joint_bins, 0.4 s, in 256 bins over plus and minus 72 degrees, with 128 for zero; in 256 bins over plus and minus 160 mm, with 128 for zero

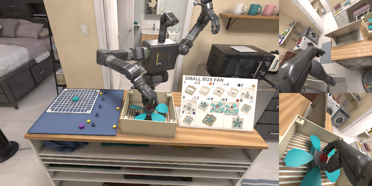R joints 118 68 -113 91 114 -56 -25, 518 -343 105, 0 0 -100, 74 67 0, 38, tips 15 20 125, 24 73 126, 6 73 125, -10 40 66, -21 39 60. L joints 17 136 47 104 133 -92 43, 261 238 442, 0 0 -100, -100 0 0, 96, tips 15 12 123, 21 -106 124, 4 -106 125, -13 -107 122, -28 -104 102. Torso joints 272. Base. Camera 1130 -682 640, -76 34 -55, 39 92 3

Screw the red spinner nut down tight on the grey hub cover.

111 104 141 83 157 76 38 100 128 128 128 128 128 128 128 128 128 128 128 128 128 128 128 128 128 128 128 128 128 128 255 128 128 128 128 128 128 128 128 128 128 128 128 128 128 128 129 128 128 128
